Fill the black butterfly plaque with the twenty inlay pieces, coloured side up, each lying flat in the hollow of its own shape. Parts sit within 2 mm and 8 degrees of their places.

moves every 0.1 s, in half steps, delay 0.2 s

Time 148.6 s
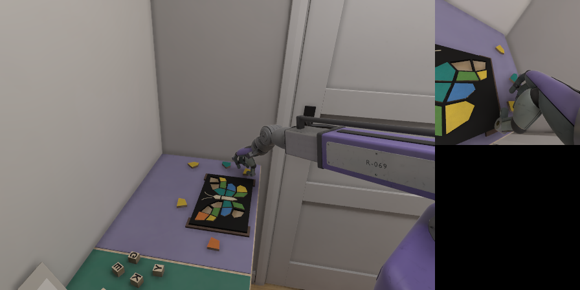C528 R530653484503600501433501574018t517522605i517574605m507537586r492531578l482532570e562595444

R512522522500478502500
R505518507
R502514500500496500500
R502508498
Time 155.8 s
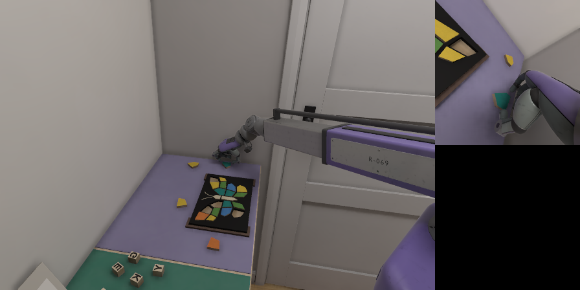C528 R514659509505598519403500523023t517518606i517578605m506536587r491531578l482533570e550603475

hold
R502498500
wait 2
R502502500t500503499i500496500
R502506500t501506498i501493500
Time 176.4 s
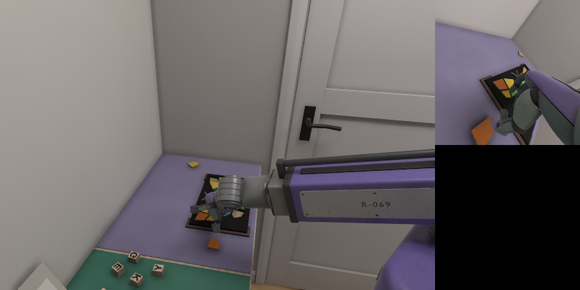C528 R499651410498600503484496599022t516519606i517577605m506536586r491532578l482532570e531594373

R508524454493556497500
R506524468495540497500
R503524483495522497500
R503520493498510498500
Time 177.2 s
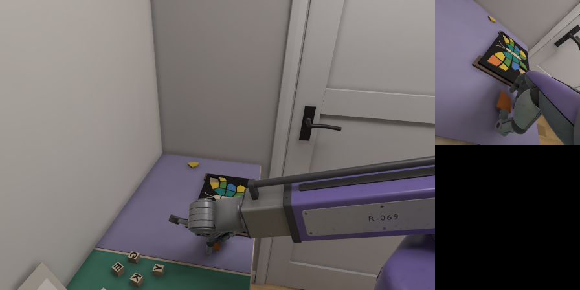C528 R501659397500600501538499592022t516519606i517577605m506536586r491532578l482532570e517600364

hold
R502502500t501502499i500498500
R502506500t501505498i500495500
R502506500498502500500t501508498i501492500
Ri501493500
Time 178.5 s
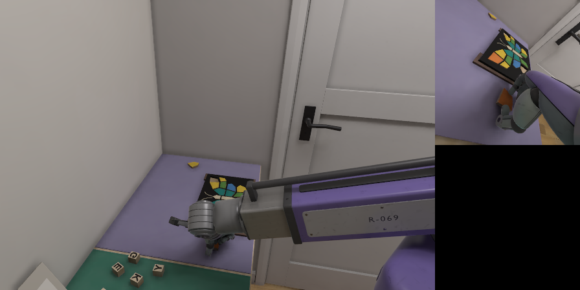C528 R501661397500600500539500592009t518527604i518568604m506534581r492530574l483531565e517601365

R503476516502498500500i501494498m500499496r500499496
R503474536502496498500t500506498i501493497m501499496r500499496l501500498
R503472571504492497500m501499496r500499496l500501498
R502474601505490495500
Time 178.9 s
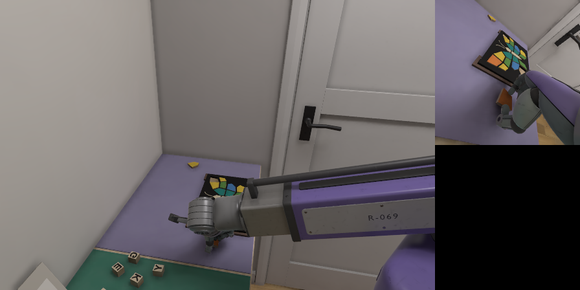C528 R501658398500600500539500592008t518527604i518568605m506532576r492529570l484530560e517599365

R504478619505488493500m500500497r500500496l500501499
R503482628505486493500
R505484627507486495500
R505488627507486495500
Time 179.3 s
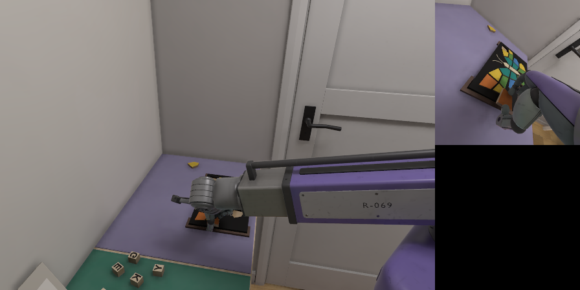C528 R501653416504600502533497594007t517527604i517568605m507532572r492528566l483531558e516596379

R505492627507486493500
R503494628507486493500
R503496626507486493500
R503498626507488493500
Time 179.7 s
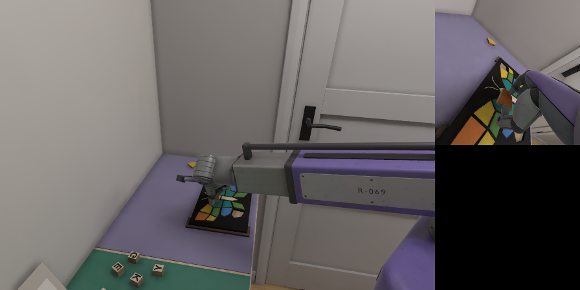C528 R501651442508600506523493597007t517527604i517568605m507532571r492528565l483531557e516596399

R503504617505488493500
R505510603505490495500
R505514570506492497500
R503514536
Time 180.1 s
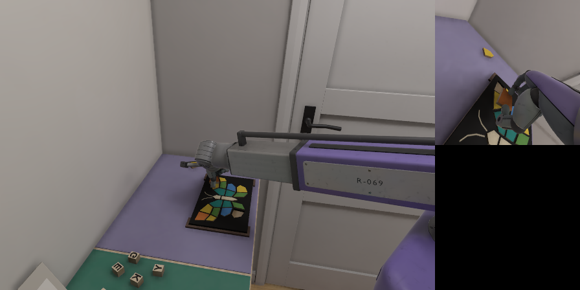C528 R501651466513599509514489598007t517527604i517568605m507532571r492528565l483531557e514597419

R503510514502498500500
R503506504
R502502500
hold
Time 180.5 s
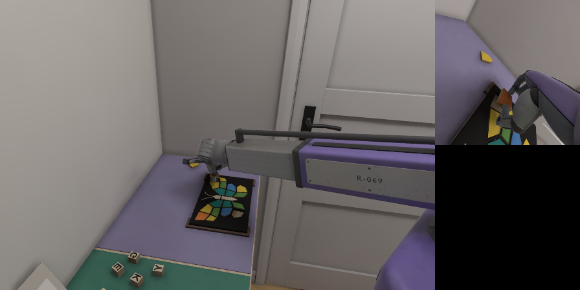C528 R502654476514598512510487599007t517527604i517568605m507532571r492528565l483531557e514600427

hold
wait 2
R502506498504498499500
R501512496506496499500
R502514498
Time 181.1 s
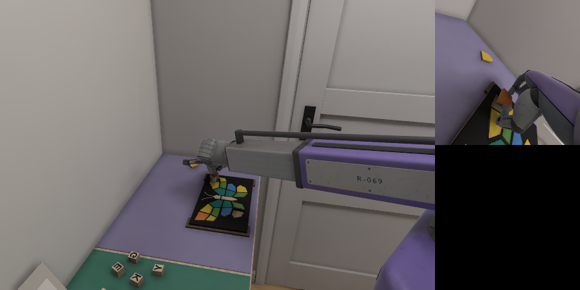C528 R502654476514598512510486599007t517527604i517568605m507532571r492528565l483531557e514601427

R502510500
R500504500
R498500498500500502500
R497498496499500504500
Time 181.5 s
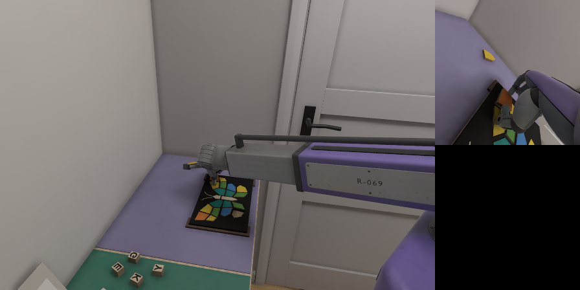C528 R501657476514598515508484598007t517527604i517568605m507532571r492528565l483531557e514604426

R501500496498500509500t499505499m500501499r500501497
R504502497494500509500
R504504501492500510500
R502500502493500507500
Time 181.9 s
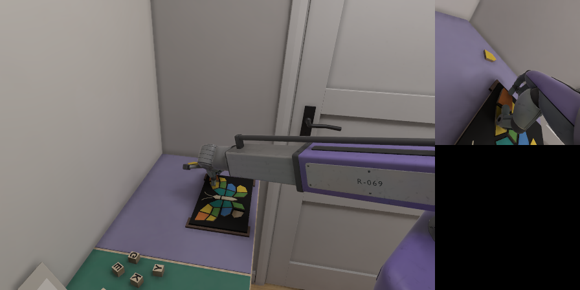C528 R501657476512598514509485598007t517527604i517568605m507532571r492528565l483531557e515604425

hold
hold
R502500500t500504499i501494498r499500499l501500500
R502500500498500500500t500501499i500498499r500500499l501500500
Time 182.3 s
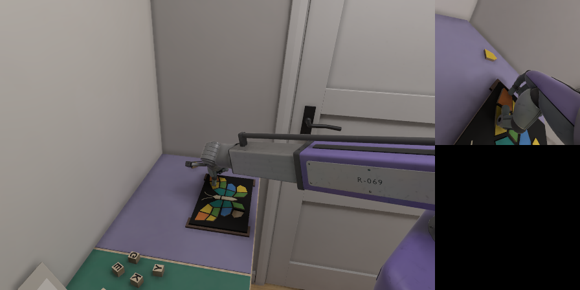C528 R501658476507599510509490599008t516527605i517568605m507533570r492529564l483531557e517603427

Rt500499500i500501500r501500500l500500501
R502496500r501500500l500500501
R502488500t500498500i500502500r499500500
R500480502500498502500t500497500i500502500m500500503r499500502l500500502
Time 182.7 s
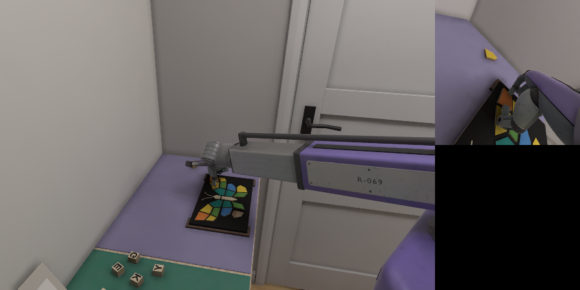C528 R501658476507599509510490599008t516527605i517568605m507533570r493529564l483531557e517603428

R494472511498492502500t500494500i499506500m500501508r499501507l500501505
R484468525496484501500t500494501i499506500m499502509r499501505l500500505
R465472551494470501500m499502509l500501509
R449480575492456501500m499502508r499500505l500500505
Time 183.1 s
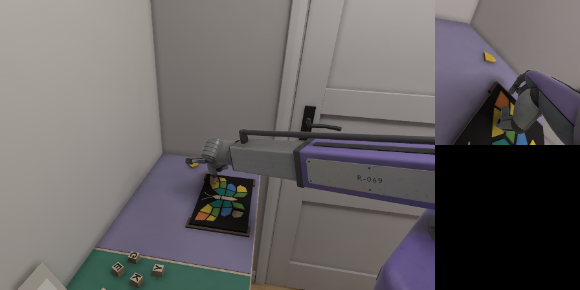C528 R500655476506599509507491599013t516524605i517571605m507533573r492529567l483531559e517600428

R439494589491448504500i500501500m500502507r500500505
R436504593491446504500r500500505l500501502
R439516589493450505500r500501503l500501502
R449526577495456505500m500500501r500502503l500501505
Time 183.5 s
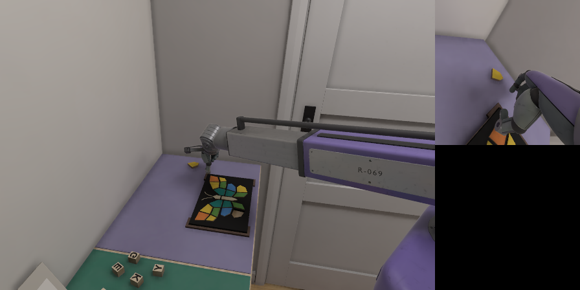C528 R491651489504600504481497598021t516520606i517576605m506535584r492530574l482531566e515596443

R467530551497470505500m500500501
R483530528497482505500
R496522509
R500514502
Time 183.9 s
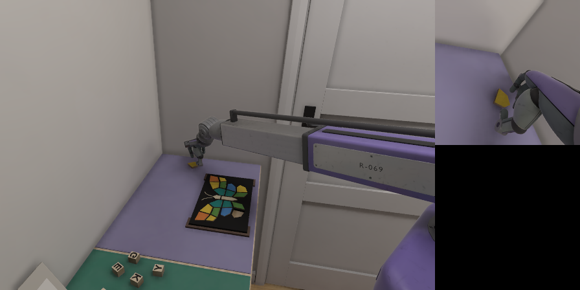C528 R479656504501600500453500588021t516520606i517576605m506536586r492531578l482532570e512600463

R500506500
hold
R502500500
hold
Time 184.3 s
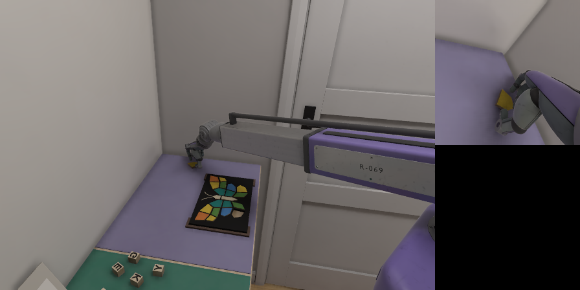C528 R479660505500600499450501587021t516520606i517576605m506536587r492532579l482532571e512603465

hold
hold
R502502500t500503499i500497500
R500504500500498500500t501506498i501493500
R500504500t501509499i501490500
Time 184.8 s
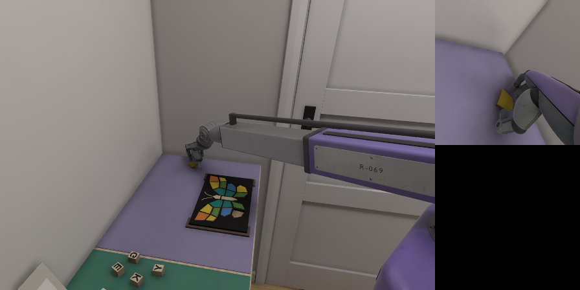C528 R479660506500600500450500587021t516520606i517576605m506536587r492532579l482532571e512603465

Rt500501500i500499500r500499499
Rt500503499i500497499m500499498r500499497l501500498
Rt501504498i501496498m500498496r500499496l501499496
Rt501503498i501496498m500498496r500499496
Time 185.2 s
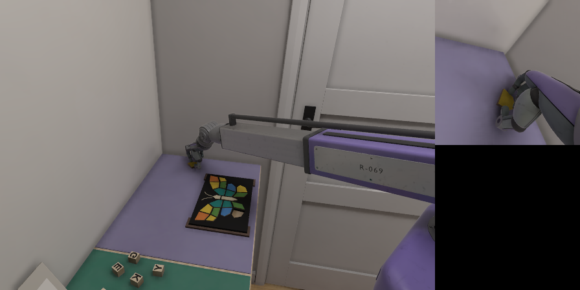C528 R478661506500600500449500586012t517525605i517570605m506536587r492532579l482532571e512604465

Rt501505499i501496499m500498496r500499496l501499496
R502498500t500504499m500498496r500499496l501499496
R502496500t500505499i500496500m500499496r500499496
R502490500t500506498i500495499m500499496r500499496l501500496
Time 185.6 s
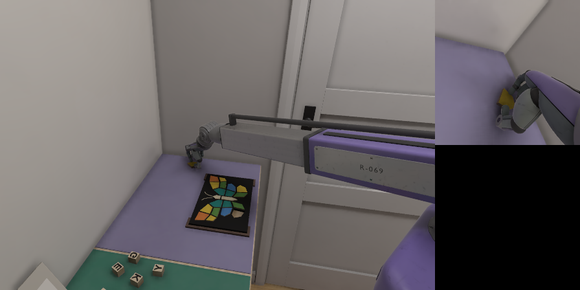C528 R478661506500600500449500586009t518526604i518568604m506534582r492530575l483531566e512604465

R504482497500502500500m500499496r500499496
R506478489500508500500i501494497m500499496r500499496l501500497
R512476477500520502500i501493497m500499496r500499496l501500497
R523476457500538502500
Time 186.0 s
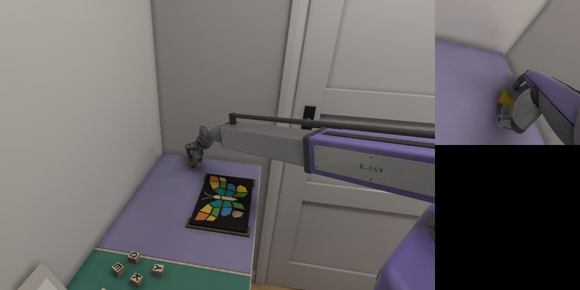C528 R479659506500600499450500586008t517527604i517568605m507532577r492529570l483531561e512603465

R533476439498556502500t501506498m500500497r500500496l500500498
R540480428496566501500
R541482425496570501500
R539486426496570501500m500501498r499500497
